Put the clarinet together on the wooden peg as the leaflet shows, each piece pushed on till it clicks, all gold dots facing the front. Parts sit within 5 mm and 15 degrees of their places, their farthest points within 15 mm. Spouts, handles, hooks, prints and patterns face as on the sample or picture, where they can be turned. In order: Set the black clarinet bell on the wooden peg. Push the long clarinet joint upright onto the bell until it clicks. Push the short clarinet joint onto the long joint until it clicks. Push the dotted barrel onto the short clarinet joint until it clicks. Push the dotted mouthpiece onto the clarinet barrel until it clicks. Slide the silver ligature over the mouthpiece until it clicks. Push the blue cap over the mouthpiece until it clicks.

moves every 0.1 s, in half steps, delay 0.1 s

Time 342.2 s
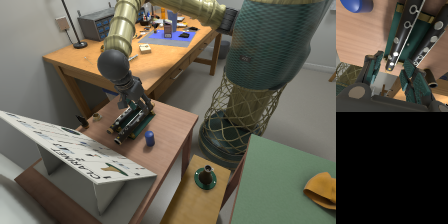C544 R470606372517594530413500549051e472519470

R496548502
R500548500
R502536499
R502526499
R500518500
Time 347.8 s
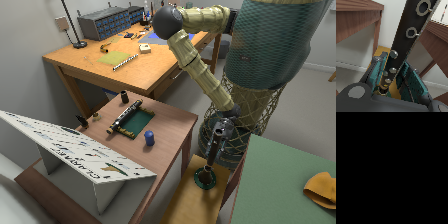C544 R544654341450534420415500553031e500543416

hold
hold
hold
R498500501e504496498
R497504499e505498496
R497508499
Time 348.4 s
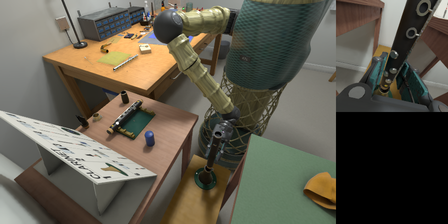C544 R543656341450534421416500554031e500545416

R497508499
R498510501
R498508501
R498508501
R500508500
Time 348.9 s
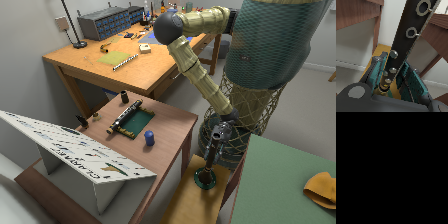C544 R543659341450534421416500554031e500547415

R500510500
R500510500
R503508501
R503508501
R500508500
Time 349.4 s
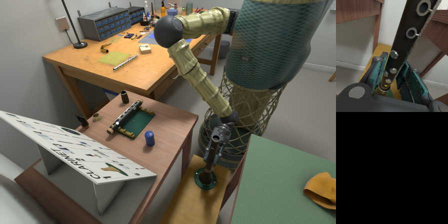C544 R543662341450534421416500554031e500550415

R500510500
R500508500
R500508500
R500508500
R500510500
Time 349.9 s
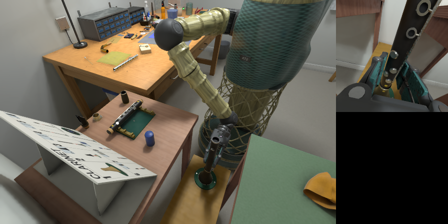C544 R543664341450534421416500554031e500552414

R500512500
hold
hold
R499506498
R499502498502498499516e504492498
R500500500
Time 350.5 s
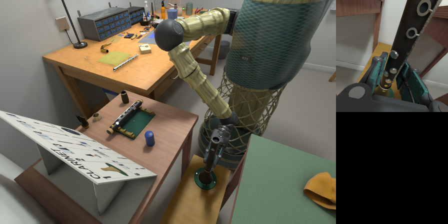C544 R543664341450534421416500554031e500553414

hold
hold
hold
R506494508
R513484521
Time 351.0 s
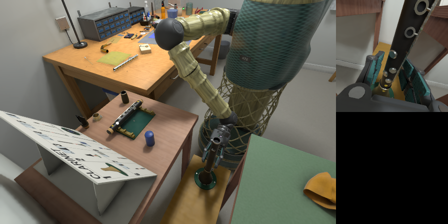C544 R543664341450534420415500553047e501551414

R524470538502500499500
R532454552507502495500e495464513
R533436553522502486500e485420532
R528420547540500477460e473382561
R520410533548500469460e470362584
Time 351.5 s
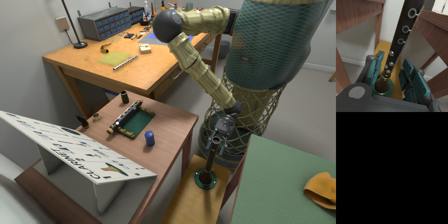C544 R549654351452543424416500554047e499542418

R513408521552500468460
R506410510550500469500
R504412500544500471500e487408579
R500414494542500472460e464464576
R490418482544500471473e442524563
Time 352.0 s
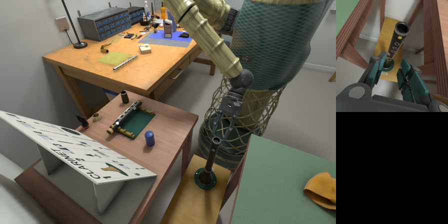C544 R552631357468582452416499554026e494509439

R482426473544500471500e445550540
R472448460544500471500
R467470447540500472500
R467492440532500478500
R467506447524500484500
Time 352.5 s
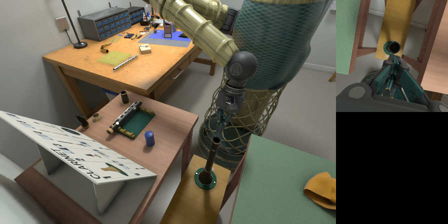C544 R547614348492599488416500554000e485518446

R477516466514500492500
R491520484
R498518496
R500516500
R500514500
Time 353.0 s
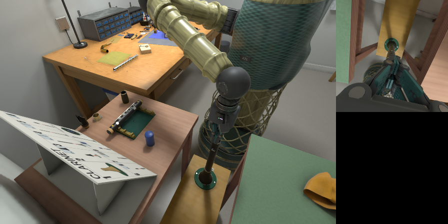C544 R542618340500600500416500553000e486526440

R500512500
R500510500
R500516500
R499520498
R499524498
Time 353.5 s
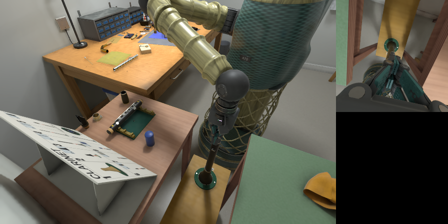C544 R542620340500600500416500554000e485526439

R497528499
R499532498
R499534498
R498538496
hold
hold
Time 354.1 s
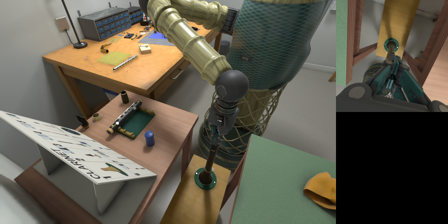C544 R542620340500600500416500553000e485527439

R499516498
R499496498500500500540
R499484498500500500540
R500474500498500501540
R497472503498500501539
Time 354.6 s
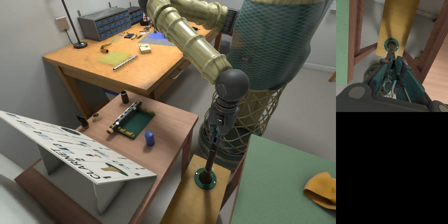C544 R542618340500600501415500553022e486526439

R489476505
R469480513502500499500
R447480524503498497500e472502542
R426480535505498496500e462510555
R411482541508500494500
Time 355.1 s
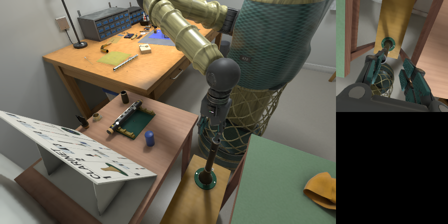C544 R533612344501600501415500553049e482524446

R406482544510498494500
R406482544511498495500
R406484545513498495500
R406484544513498495500
R406486544510498494500
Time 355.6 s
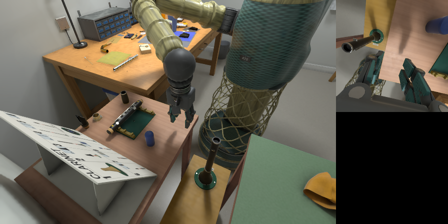C544 R508607356507599511414500551049e473526461

R406486544511500495500
R406488545511500495500e481514538
R407488543511498495500
R406490544511498495500
R406490544513498495500
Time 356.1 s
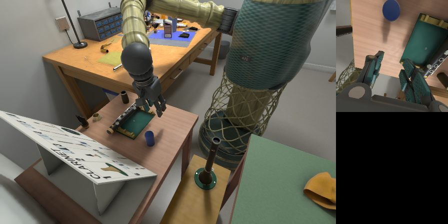C544 R482603368513597520414500550049e468529473

R407494543513498495500
R409500542511498495500
R420506537507498497500
R437512531
R464518517503500501500
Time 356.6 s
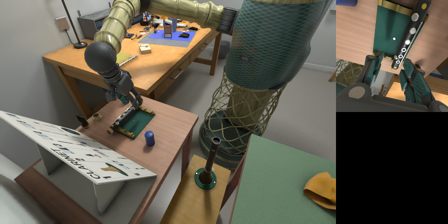C544 R458603379517594529413501549049e465531479

R485520506
R497514499
hold
hold
hold
R502508499
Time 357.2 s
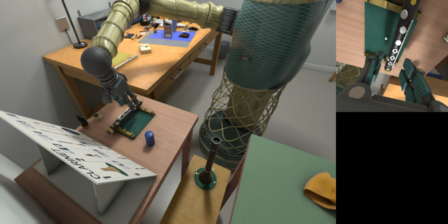C544 R455606380517594530413500549049e464533480

R502518499e496518500
R502534499e495522498
R500544500e496522500
R500542500
R502534499
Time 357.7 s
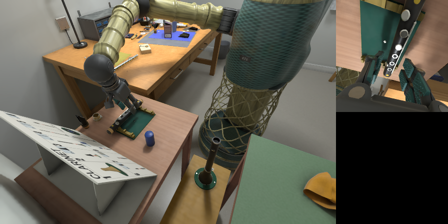C544 R455613380517594530413500549049e464537480

R502526499
R503518501
R502508499
R500502500
R500500500500500500460
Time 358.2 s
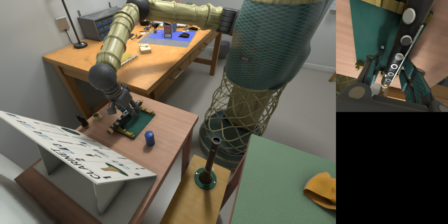C544 R455619380517594530413500549049e463540479

R500500500500500500460
R502498499500500500460
R502498499500500500463
hold
hold
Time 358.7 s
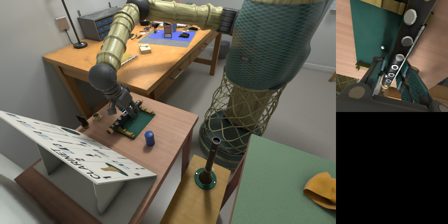C544 R455620380517594530413500549030e463540479

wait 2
R500486500
R504474498
R520466492496500502500
R544466482492500506500
R568468470478500514500
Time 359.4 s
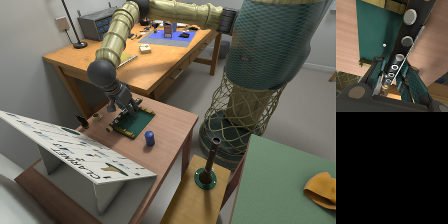C544 R456615380517594529413500549030e463538479

R585470460463500520500
R594472456454500526500
R598472455451500527500e502468540
R599474452449500528500e502474532
R602474453449498528500e505474517
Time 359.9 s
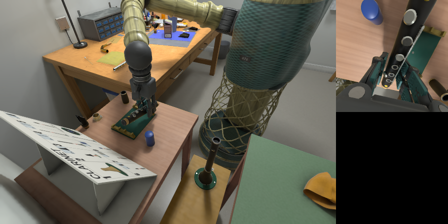C544 R479608369497600497413499550030e464529488

R602474453449498528500e508474503
R602474453448498526500e512478486
R602476453450498525500e512484471
R603476455451498527500e512494452
R603478455449500528500e513510432
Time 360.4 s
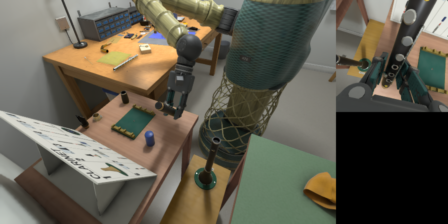C544 R505602357473584453413499549030e467522486

R604480453449500528500e516522413
R604484453449498528500e522532396
R603486455452498526500e529538386
R590494462463500520500
R574504469478500514500
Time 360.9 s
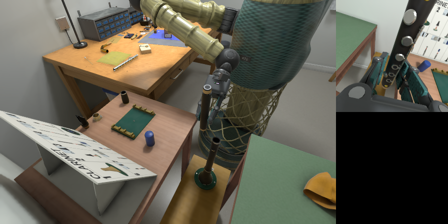C544 R532597345456546423413500549030e472528462

R544514480488500507500
R520520492
R506514498
hold
hold
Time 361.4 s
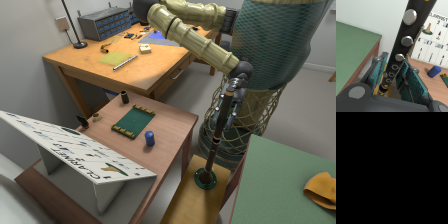C544 R543600341454534418413500549030e477534448

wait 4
R500500500
hold
hold
hold
R501502502
R501506502
